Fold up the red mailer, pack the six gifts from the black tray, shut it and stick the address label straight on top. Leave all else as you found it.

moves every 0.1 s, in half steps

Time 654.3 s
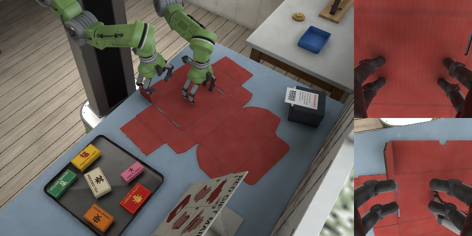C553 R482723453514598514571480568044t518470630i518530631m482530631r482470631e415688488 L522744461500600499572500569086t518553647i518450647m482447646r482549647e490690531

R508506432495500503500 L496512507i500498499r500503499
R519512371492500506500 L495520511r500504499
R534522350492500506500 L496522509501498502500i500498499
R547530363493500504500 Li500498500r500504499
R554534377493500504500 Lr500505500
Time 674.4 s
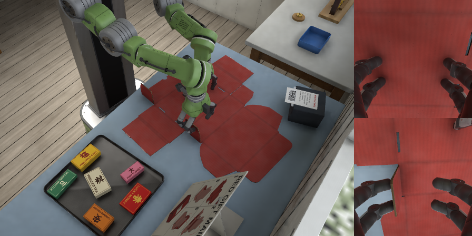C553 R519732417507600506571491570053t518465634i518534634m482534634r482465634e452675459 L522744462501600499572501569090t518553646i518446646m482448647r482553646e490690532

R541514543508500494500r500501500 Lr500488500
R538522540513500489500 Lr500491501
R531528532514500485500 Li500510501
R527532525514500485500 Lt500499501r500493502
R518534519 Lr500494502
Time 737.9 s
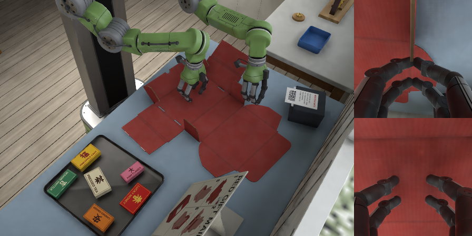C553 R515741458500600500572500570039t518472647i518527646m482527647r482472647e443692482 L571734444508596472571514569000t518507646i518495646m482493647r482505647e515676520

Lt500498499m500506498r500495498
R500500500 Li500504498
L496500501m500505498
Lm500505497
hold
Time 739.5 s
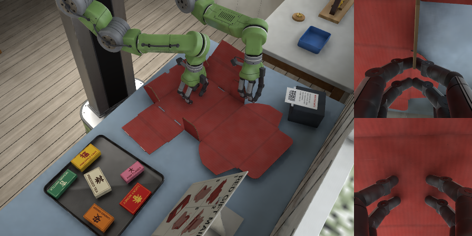C553 R516744457500600500572500569040t518471646i518527646m482526646r482472646e444692482 L569733447509596472571514569000t518505645i518497645m482494646r482505646e513679522

Ri500500501m500500501 L487480513t501476485i500533477m500536475r500463474
Rt500505499i500495499m500495499r500506499 L483474519
Rt500509498i500489498m500489498r500512498 L478470523
Rt500512497i500485496m500484496r500517496 L471468528
Rt499512498i500486497 L474474525i500534476r500463474
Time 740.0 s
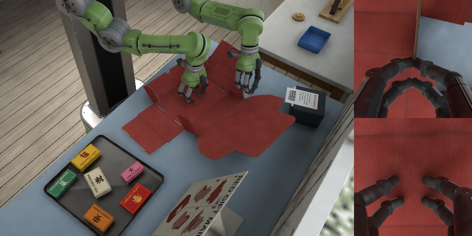C553 R516744457500600499572501569029t519473645i518518644m482517644r482481644e444692482 L564727451509595471571514569000t518505645i518496645m482494645r482504646e509682526

Rt499509499i500496499m500496499r500505499 L484486515m500536476
Rt499497503i500514504m500515504r500486504
hold
Rt499496504i500513504m500514504 Lr500465474
Ri500512503m500513503r500490503 L491498510
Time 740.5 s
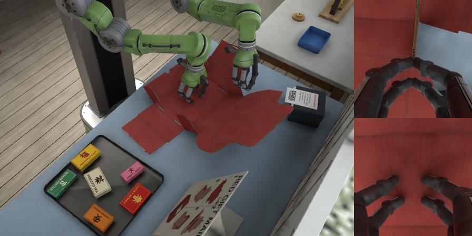C553 R516744457499600499572501569033t519472646i518521645m482521645r482477645e444691482 L563725453509596472571514569000t518505645i518496645m482494646r482504646e508682527

Ri500512503m500512503r500491503 L476488523
Ri500512502m500512502r500491502 L463486532r500463474
Ri500511502m500511502 L459490535r500465474
Ri500510502m500510502r500491502 L461498536t500478487i500532479m500534478r500466477
Rt498499502i500509502 L463504534t500482490i500527484m500529483r500471482
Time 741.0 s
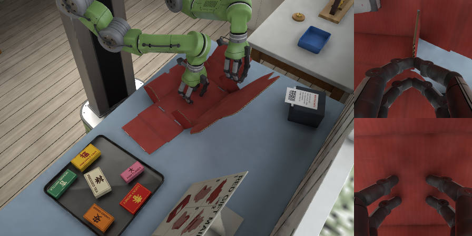C553 R516744457500600499572501569039t519472647i518527646m482528646r482473646e444692482 L555722461509595471571514569000t518505645i518496645m482494646r482504646e502686533

Ri500509502m500508502r500492502 L466512531t500486493i500521489m500523488r500476487
L466518529
L469524527t501489495i500516492m500520490r500481490
Ri500507502m500506502 L471528526t501488494i500518491m500521489r500480489
R494518501t498497501i500509502m500508502r500491501 L479526520t501487493i500519489m500523488r500479487
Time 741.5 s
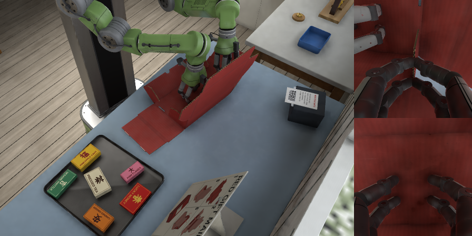C553 R516744457500600499572501569042t519472647i518529646m482530647r482472647e444691482 L546724469509595472571514569000t518506646i518496646m482494646r482504647e494691541

R494494501t498496501 Lt500485492i500521488m500524487r500477486
R494468501500498498500t500507499i500497500m500496500r500504500 Lt500489495i500515492m500518491r500481490
R494442501499500494500r500506499 Lt500489495i500516492m500519490
R484428498496500491500t501509499r500506499 Lt500488494i500517491m500521489r500480489
R468426496496500491500t501506499i500494499m500493499r500506499 Lt500490495i500513493m500517492r500483491
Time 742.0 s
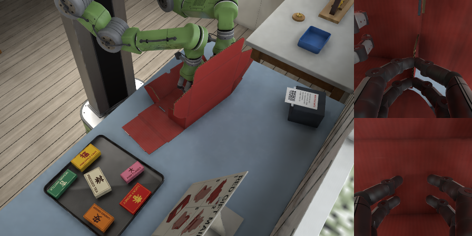C553 R514734457503600499572498569034t518479647i518528647m482527647r482471647e442692483 L546726470508596472571514569000t518506646i518496645m482494646r482504647e493691543

R453430491495500488500t501505500i500494500m500494500 Lt500495497i500507497m500510496r500489495
R443436488495502488500t500505500i500494500m500494500r500505500
R436442485495502488500t500505500i500495500m500495500r500505500 Lt501495498
R434444484495502488500t500505500i500494500m500494500r500505500 Lr500491496
R430450483493502486500t500505500i500494500m500494500r500505500 Lt500493497i500508497m500512495r500490495
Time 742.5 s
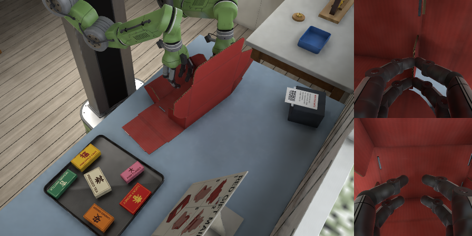C553 R500718454515599494572494569017t518487647i518520647m482519647r482479646e429692485 L545726470508596472571514569000t519508647i518496645m482493647r482505647e493691543

R426462484493502486500t500505500i500495500m500494500r500505500 Lt500491496i500509496m500513494r500488494
R420478483493500488500t500505500i500494500m500494500r500505500 Li500510496m500514494r500487493
R422494483495500488500t500505500i500494500m500494500r500505500 Lt500490496i500512495m500515493r500485493
R430508485495502488500t500504500i500494500m500494500r500505500 Lt500489495i500513494m500516492r500484492
R440514486495502488500i500494500m500494500r500505500 Lt500488494i500514493m500518491r500483491
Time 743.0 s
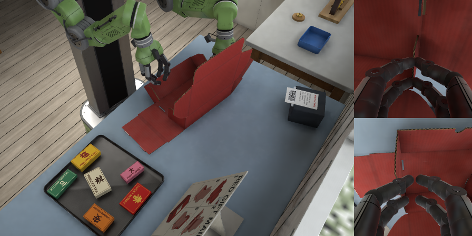C553 R482713450527595488572488569001t519495647i518511647m482510647r482486647e411697491 L545726470508596472571514569000t518507647i518496645m482494647r482505647e493691543

R455520489494502490500i500494500m500494500r500505500 Lt500487494i500515493m500519491r500482490
R472526495496500493500i500494499r500505500 Lt500491496i500510496m500513494r500486494
R488522499497500495500i500495499r500505500 Lt500494498i500507498m500510496r500489496
R496512501m500499499r500505500 Lr500490495
Rt500503499i500495498m500496498r500503499 Lt500492497i500509497m500512495r500488494
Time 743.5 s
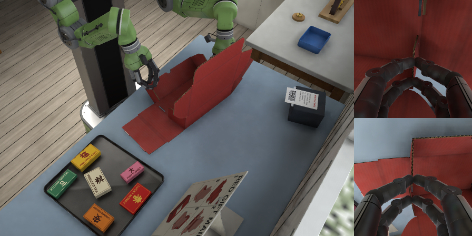C553 R476718448533593485571486569000t519494647i518508648m482506648r482492647e403701496 L545726470508596472571514569000t518508647i518496646m482494647r482505647e493691543

Rt500505498i500493497m500494497r500504498 Lt500491496i500510496m500513494
Lt500490495i500511495m500514493r500486493
Rr500504498 Lt500489495i500512494m500516492r500485492
Lt500488494i500514493m500517491r500483491
Rm500494498 Lt500489495i500512494m500516492r500483492
Ri500493497 Lt500493497i500507498m500510496r500489496
Rt500504498 Lr500489495
Ri500494497 Lr500490495
Rt500503498 Li500509496m500512494r500489494
Rm500495497r500505498 Lt500491496i500510496m500513494r500487494
Lt500490495i500511495m500514493r500486493
Li500512494m500515492r500485492
R502502499 Lt500489495i500514494m500517492r500483492
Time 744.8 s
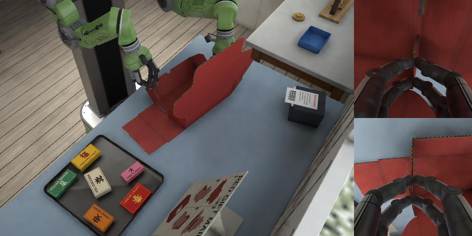C553 R476718448533593485571486569000t519495647i518507647m482504646r482492647e403701496 L545726470508596472571514569000t518507647i518496645m482494647r482505647e493691543

R505508495r500504498 Lt500488494i500514493r500483491
R508514492502502500500 Lt500493497i500507497m500510496r500488495
R508514492m500495498 Lr500489495
R514512485503502503500t500503498i500495498 Lr500490495
R525508475508500508500m500494498 Li500508497m500511495r500489495
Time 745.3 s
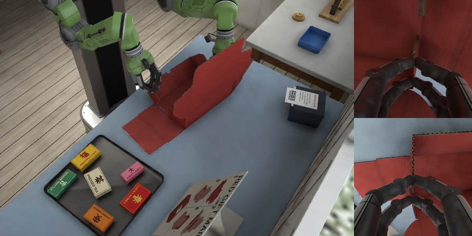C553 R478720446532594486572486568000t519496646i518506646m482504646r482492646e405701495 L545726470508596472571514569000t518507647i518496645m482494647r482505647e493691543

R532510469513500513500t500505498i500493497m500491496r500508497 Lt500491496i500510496m500513494r500487494
R535514465515500514500 Lt500494497i500506497m500510495r500489495
R533518465513500513500i500492497m500491496
R531522466513500513500
R530526470513500513500t500505498 Li500507498
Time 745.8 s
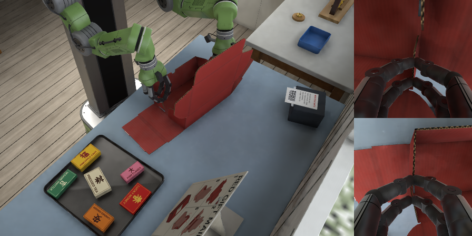C553 R486723437521598498574486566000t518496646i518506646m482504646r482492646e420697482 L545726470508596472571514569000t518506646i518497645m482494647r482505647e493691543

R527530472515500514500 Lm500510496
R522528477514498512500
R514524485512498511500
R506514493508498508500t500506498i500491496m500491496 L500496500t500497499i500503499m500506497r500493497
Rr500510496 L500478500500500502500t500513501i500487502m500490500r500510500
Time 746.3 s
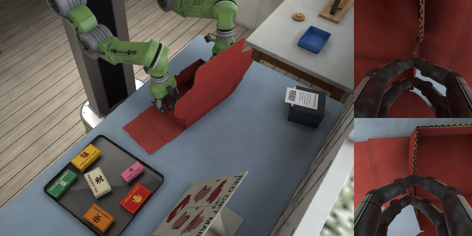C553 R491727432511599509574486565000t518497646i518506646m482500644r482490647e429692474 L545726470508596472571514569000t518506646i518496646m482493647r482505647e493691543

R500512500 L502460499499502506500t500529501i500469502m500472500r500529500
R500512502500500500500 L504444501501502506500t500532500i500465501m500468500r500535500
Ri500490496r500512495 L508438510500502508500m500475499
Rr500512495 L515436524500502508500r500513499
L525446541502502511500
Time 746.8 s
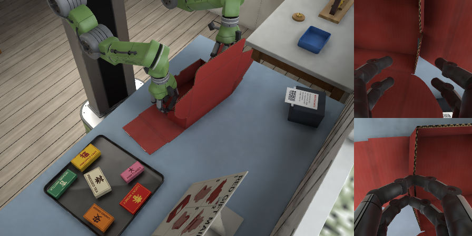C553 R491728432511599509574486565000t518497646i518506646m482499643r482489648e430692473 L546713472502596472571518568064t518541647i518460647m482461647r482540647e498686540

Ri500490496 L534466555502502511500
L540482565502502511500
L540490571502502511500
L541496569502502511500
Re500506502 L543502570502502511500e521470524
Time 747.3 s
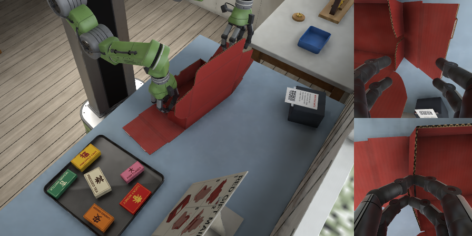C553 R491728432511599509574486565000t518497646i518506646m482499643r482489648e430692473 L556707488493596472571525566066t518541647i518459647m482459646r482541647e503680545

L544514566502504511500e522472522
Re498504501 L545526562502502511500e526480519
L544536558502502511500
L543542553502502511500
L538546546502502509500
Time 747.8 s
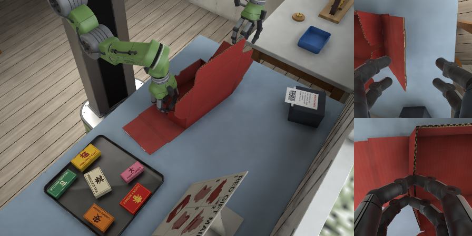C553 R491727432511599509574486565000t518497646i518506646m482499643r482489648e430692473 L567714504482595473569532565066t518541647i518459647m482459646r482541647e510675549

L534550539500502508500
L522550528501502506500
L511548515501502506500
L499544504501500506500
L495536497501500504500
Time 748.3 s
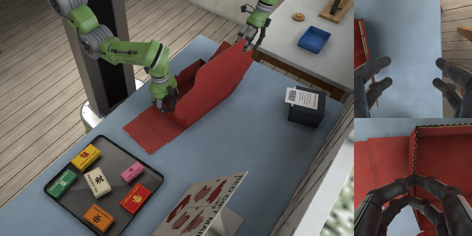C553 R491727432511599509574486565000t518497646i518506646m482499643r482489648e430692474 L572727510474593474568537564066t518541647i518459647m482459646r482541647e516678551

L495524495501500502500
hold
hold
hold
hold
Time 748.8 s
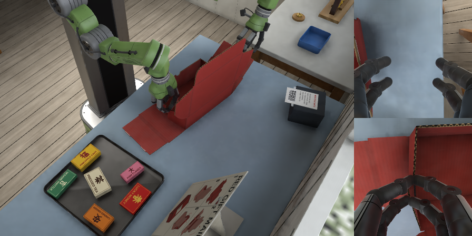C553 R491727432511599509574486565000t518497646i518506646m482499643r482489648e430692474 L572730509473593474567537564066t518541647i518459647m482459646r482541647e516679550

Re503514497 L484480480e496506493
L471462460500502500500e487500487
L451448445
L439444438
L430454434m500500501
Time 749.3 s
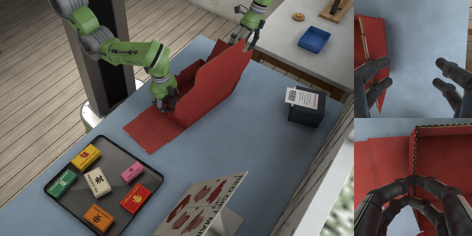C553 R491727432511599509574486565000t518497646i518506646m482499643r482488648e430694473 L562719499473593474568537563066t518541647i518459647m482459646r482541647e512678548

Re500506502 L426466431e463490483
L423472426e463494481
L423476426e468502480
L434492439e475514484
L452506453e482516488
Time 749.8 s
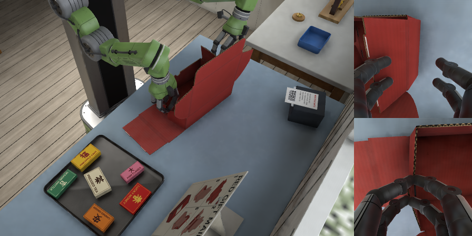C553 R491728432511599509574486565000t518497646i518506646m482499643r482488648e430694473 L544714482474593475568537563065t518541647i518460647m482460647r482541647e503678543

L462520462500500500500
L465528467502500499500i500500499m500501500
L468536470502500499500t500498500m500499500r500499500
L473542475503500497500t500497500i500501500m500499500r500497500
L479546483503500497500t500496499i500506500m500504499r500494499
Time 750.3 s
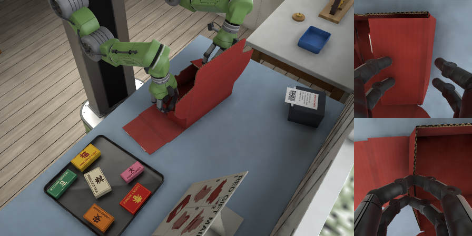C553 R491728432511599509574486565000t518497646i518506646m482499643r482488648e430694473 L536722475475594477569534564061t518539647i518461646m482464646r482539647e499684541

L486546488503500497500t500491499i500515499m500513498r500487498
L493534494506500493500t500484497i500525495m500524495r500476495
L498520500508500492500t500483497i500525494m500525494r500476495
L496512499509500490500t500503501i500492502m500491502r500503502
L493512496511500490500t500505502i500484504r500506502
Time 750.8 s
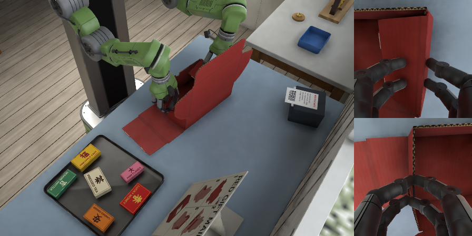C553 R491727432511599509574486565000t518497646i518506646m482499643r482488648e430694473 L536729474482597482570526566035t518529646i518477645m482477645r482528646e497686540

L493512494511500488500t500507502i500481504m500481504r500509502
L497510497511502488500t500499501m500497501r500502501
L498510500511500488500i500496501r500499500
L500514502511500490500t500497500i500500501m500503500r500497500
L501514502511500488500t500497500i500505500m500501500r500496500
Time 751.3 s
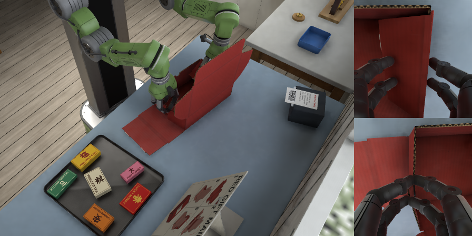C553 R491728432511599509574486565000t518497646i518506646m482499643r482488648e430694473 L535731474491599491572513568049t518530647i518464648m482467647r482531647e495686538

L501514502511500488500t500496500i500506499r500495500
L501514502511500490500i500507499
L501514502508500492500t500494498i500509498m500508498r500492498
L503514503508500494500t500494498i500510498m500510498r500492498
L503512505506500493500r500494498
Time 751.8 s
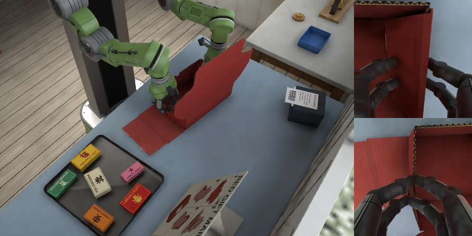C553 R491728432511599509574486565000t518497646i518506646m482499643r482488648e430694473 L536735474498600499573502568036t518523646i518471646m482472646r482524646e494687537

L503510505505500495500r500495499
L503510505t500497499i500507498m500506499r500495499
L505510503m500506499
L505508505t500495500i500509499m500508499r500493499
L505506505t500495499i500509498m500509498r500492498
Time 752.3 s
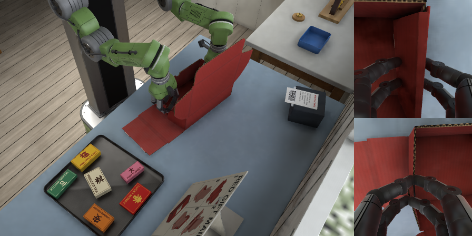C553 R491728432511599509574486565000t518497646i518506646m482499643r482488648e430694473 L537737475500600500573500568026t518519645i518477645m482477645r482518645e494687537

L505504505t500494499i500509498m500509498r500492498
L505500505t500494499i500511498m500511498r500491498
L505498505t500494499i500511497m500511497r500491498
L505498505t500494498i500512496m500512496r500490497
Lt500494498i500513496m500514496r500490497
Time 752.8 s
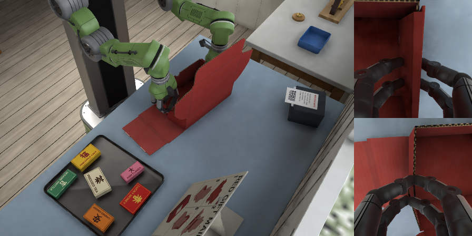C553 R491728432511599509574486565000t518497646i518506646m482499643r482488648e430694473 L538737476500600500573500568017t518514644i518480645m482480645r482514644e494687538

L503498503t500493498i500515495m500515495r500489496
Lt500493497i500516494m500516494r500488495
L503498503t500492496i500517493m500517493r500487494
Lt500491496i500518493m500519493r500486494
Li500520492m500520492r500485493
Lt500490496i500521492m500521491r500484493
Lt500489495i500522491m500522491r500482492
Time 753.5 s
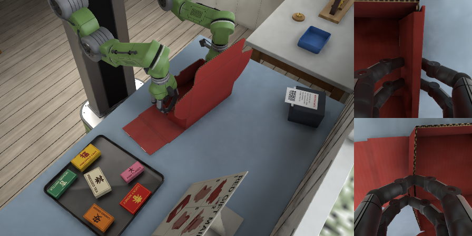C553 R491728432511599509574486565000t518497646i518506646m482499643r482488648e430694473 L538737476500600500573500568016t518513644i518481645m482481645r482513644e494687538

Lt500488494i500523490m500523490r500481491
Lt500487494m500524489r500480490
Li500525489m500525489r500479490
Lt500486493i500526488m500526488r500478489
Lt500485493i500527487m500527487r500477489
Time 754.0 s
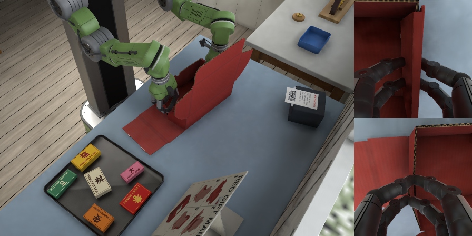C553 R491728432511599509574486565000t518497646i518506646m482499643r482488648e430694473 L538737476500600500573500568013t518512644i518483644m482484644r482512644e494687538

Lt500484492m500527487r500476488
Li500524488r500476487
Lt500487493i500519491m500519490r500478488
L500498500t500486493i500520490m500520490r500477487
Lt500485492i500521489m500521489r500476486
L500498500
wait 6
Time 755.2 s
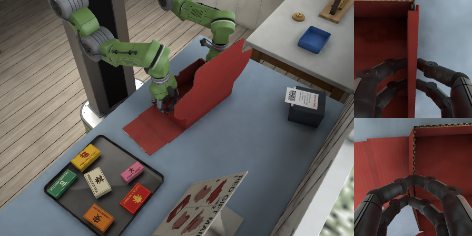C553 R491728432511599509574486565000t518497646i518506646m482499643r482488648e430694473 L538737477500600500573500569003t518509643i518489642m482489642r482509642e494687538

L498502501491500494500t500488494i500519491m500519491r500479489
L498506501485500486500t500491496i500514494m500514494r500483492
L495510503483500484500t500493497i500511496m500511495r500486494
L495508503482502481500t500494497i500508497m500510495r500487493
L495512503482502481500t500496498i500506498m500508496r500488494
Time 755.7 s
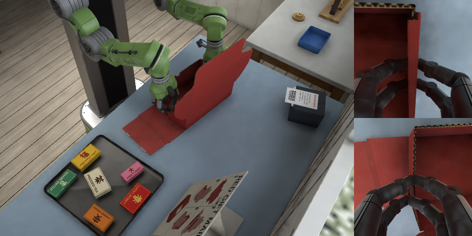C553 R491728432511599509574486565000t518497646i518506646m482499643r482488648e430694473 L538738477512599488573500568004t518509642i518489642m482489643r482509644e489692544

L495514503481500483500i500505499m500507497r500489495
L495516503481500483500t500497499i500505499m500506497r500490495
L495516503481500483500i500504499r500491495
L495514503488500489500t500498500m500505498r500492496
hold
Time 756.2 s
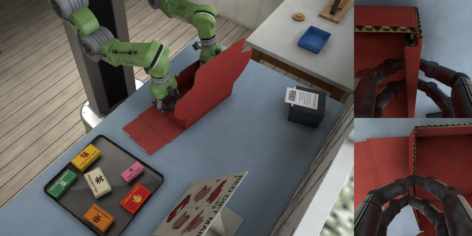C553 R491728432511599509574486565000t518497646i518506646m482499643r482488648e430694473 L538739477524594475573500569005t518510643i518488643m482488643r482509643e482697554

Li500504499r500493497
Li500503499m500504498
hold
hold
R497508503t500504498i500492497m500498500r500511496e495494503 L496504501t500491495i500512495m500514494r500484491e500504502
R497504503t500498499i500499498m500505501r500505497e495496503 L496500499t500485492i500521490m500522489r500476486e498496501
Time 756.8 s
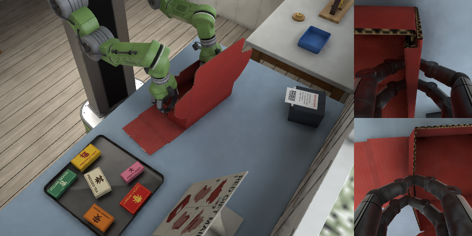C553 R491728432511599509574486565000t518497646i518506646m482499644r482488648e430694473 L538739477524594475573500569004t518509643i518489642m482489643r482509642e481697554

R497500503t500491500i500506500m500513503r500499498 L496498499500500500500i500522489m500522488r500475485
R497494503t501490501i500509501m500515503r500497499 L498494500t500485492i500521490
R497474503t501491501m500514503 L498494500
R500454502 L501494502
R500444502t500499500i500502500m500502500 L521498505
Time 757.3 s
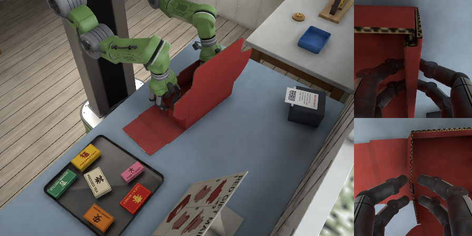C553 R491722432511599509574486565013t519485647i518514647m482516647r482486646e430691473 L539738476523594475573500569003t518509643i518489643m482489642r482508642e481697554

R498446501t500498500i500503500m500502500r500497500 L541498508i500521489
R491462494502500499500t500492500i500508500m500507500r500491500 L535500506
R488480483503500497500t500487500i500513500m500512500r500486500
R482490471505500495500t500484500i500517500m500516500r500483500
R479488466505498495500t500483500i500518500m500518500r500482500
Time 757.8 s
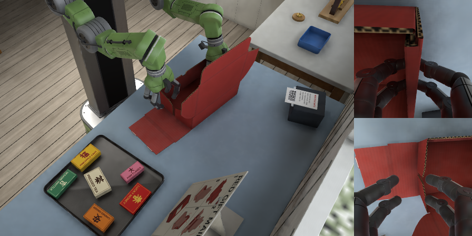C553 R489714428513598512574482565045t519469647i518530647m482530647r482470647e430682471 L544738477523594475573500569003t518509643i518489643m482489642r482508642e484696552

R474486461506498493500t500487500i500514500m500514500r500486500
R471488456506498493500
R467492451506500493500
R462498452506500493500
R460508453506498491500
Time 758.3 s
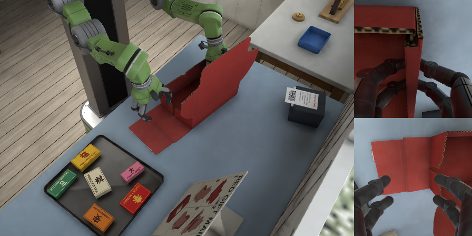C553 R481713416519597518572474565065t519459647i518540647m482540647r482459647e427679464 L544738477523594475573500569003t518509643i518489643m482489642r482508642e484696553

R459514457508498492500 L500498502
R461524464508498494500 L501498504494500507500
R466530469506500493500 L504498507487500511500
R475536477506500493500 L506498508484500515500
R481536485504500493500 L506498508484500515500
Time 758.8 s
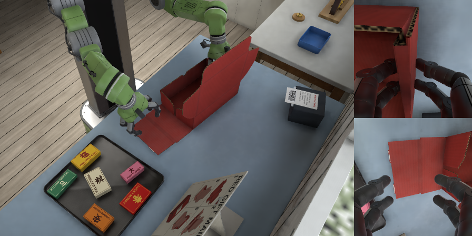C553 R473720408525594525569465563065t519459647i518540647m482540647r482459647e423682459 L545738478516593468572511568003t518508642i518489643m482488643r482507642e484696554

R489534493504498493500 L506498508484500517500
R494532499504498493500 L506498508484500515500m500524488r500478487
R496526499505500495500 L502498507489500510500
R498522501503500497500
L500498502i500523487m500525486r500479488
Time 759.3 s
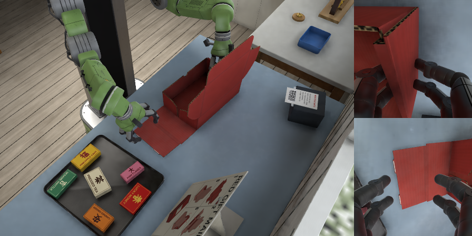C553 R472727407529591528566459563065t519459647i518540647m482540647r482459647e421686458 L546738479508591460571523567003t518508642i518488643m482487644r482507641e485697555

R498504501500500498500
hold
hold
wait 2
R499496504
hold
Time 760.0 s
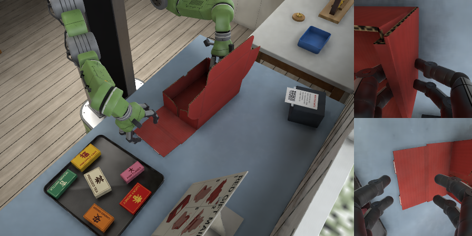C553 R472727407530591528566459563065t519459647i518540647m482540647r482459647e421686458 L546738479508592461571523567003t518508642i518488643m482487644r482507641e485697555

R497498503
L499498504
Lt501487493m500526485r500480489
hold
R500510502
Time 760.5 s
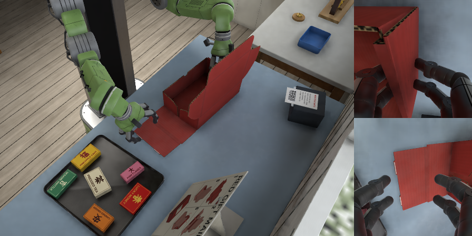C553 R471728407530591528566459563065t519459647i518540647m482540647r482459647e421687458 L546738479508592461571523567003t519508642i518488643m482487644r482507641e485697555

R501532502
R501552504
R501558504
R500546502
R500522502
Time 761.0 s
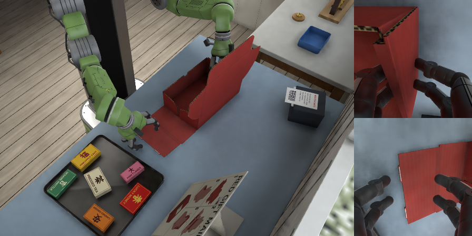C553 R472740407529591529566459563065t519459647i518540647m482540647r482459647e421690459 L546738479508592461571523567003t519508642i518488643m482487644r482507641e485697555

R507504512
R522496528
R536498539 L496498499503500497500
R541498543 L493496496513500487500i500524486m500526484r500480490
R533498533 L489494493519500480500
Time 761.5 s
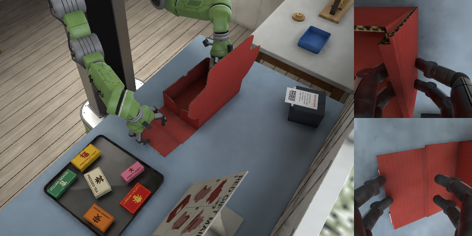C553 R479739414529592527567460563076t519449646i518540647m482540647r482459647e422692463 L546738479514593466572514568003t519508642i518489643m482489643r482508642e485697554

R519500523t499507500 L486496488522500477500
Rt499516501 L484498488517500481500t500493497i500512495m500512495r500488495
Rt499520501 Lt500499500i500499501m500498501r500497499
Rt500524500 Lt500499499i500497501m500496501r500497499
Rt500526500 Lt500498498i500496500m500495501r500496498
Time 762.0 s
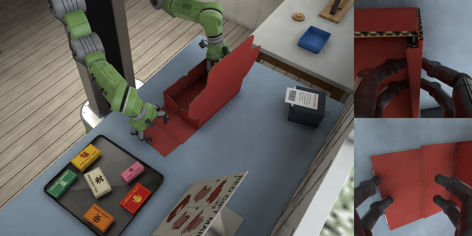C553 R480739415528592527567461564079t519446646i518540647m482540647r482459647e423692464 L545737478525594475572499569010t519515645i518489643m482489643r482516645e484696553

Rt500528499 Lt500497498i500496500m500495501r500495498
Rt500529498 Lt500497497i500496500m500496500r500494497
Rt499529497 Lt500504499i500489502m500489502r500503499
Rt499529497 Lt500506501i500489503m500489503r500504500
Rt500527496 Lt500505501i500490503m500490503r500503500
